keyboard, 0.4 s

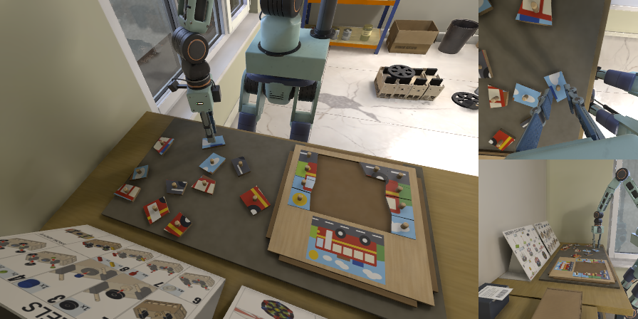R -130 512 521, 0 100 -1, 0 1 100, 31. Base. Camera 576, -6 78 62, 100 7 0

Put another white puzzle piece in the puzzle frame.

> f18
